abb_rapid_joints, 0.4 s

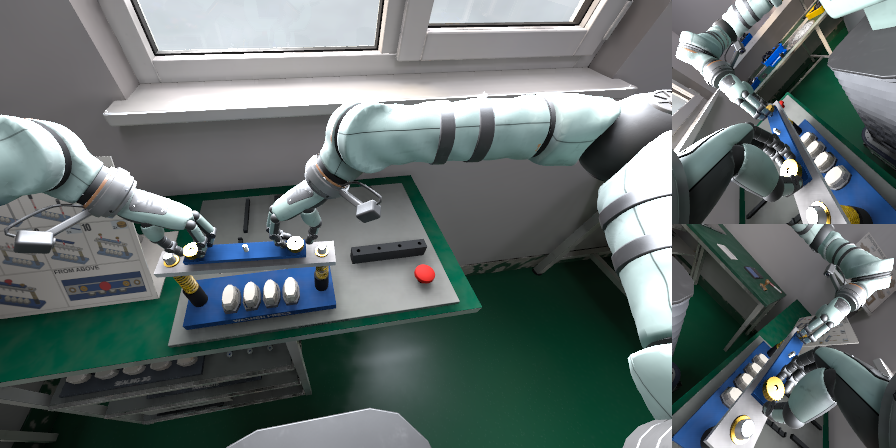R joints 97 53 -78 112 118 -56 5, 422 1 202, 0 -1 -100, 6 100 -1, 25, tips 14 20 104, 19 62 105, 4 54 103. L joints 76 78 -61 117 136 -70 -19, 424 168 203, 0 0 -100, -4 100 0, 18, tips 13 -23 104, 20 -53 105, 5 -55 105. Torso joints 229. Base. Head -9 41. Camera 150 -13 550, 64 -12 -76, -16 -99 2
T_ROB_R: MoveAbsJ [97.4,53.1,-78.2,111.8,118.2,-56.0,4.6], vmax, fine, tool0;
T_ROB_R: g_MoveTo 25.3;
T_ROB_R: Set_thumb [14.2,19.8,104.0];
T_ROB_R: Set_index [18.6,61.8,105.4];
T_ROB_R: Set_middle [4.4,53.7,102.8];
T_ROB_L: MoveAbsJ [76.3,78.5,-60.5,116.6,136.1,-69.6,-19.0], vmax, fine, tool0;
T_ROB_L: g_MoveTo 18.0;
T_ROB_L: Set_thumb [12.5,-23.4,104.1];
T_ROB_L: Set_index [20.4,-52.7,105.5];
T_ROB_L: Set_middle [5.1,-55.4,104.9];
Set_torso [228.9];
Set_base [0.0,0.0,0.0];
Set_head [-9.2,41.0];

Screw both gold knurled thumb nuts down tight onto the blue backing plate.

T_ROB_R: MoveAbsJ [92.7,41.4,-70.0,92.0,150.8,-89.0,-38.7], vmax, fine, tool0;
T_ROB_R: g_MoveTo 32.8;
T_ROB_R: Set_thumb [13.0,17.2,104.0];
T_ROB_R: Set_index [20.0,62.5,105.4];
T_ROB_R: Set_middle [5.4,63.3,105.5];
T_ROB_L: MoveAbsJ [76.3,78.5,-60.5,116.6,136.0,-69.5,-18.9], vmax, fine, tool0;
T_ROB_L: g_MoveTo 2.9;
T_ROB_L: Set_thumb [14.8,-41.6,98.5];
T_ROB_L: Set_index [19.1,-46.4,103.1];
T_ROB_L: Set_middle [5.1,-47.0,101.5];
Set_base [0.2,0.0,0.0];
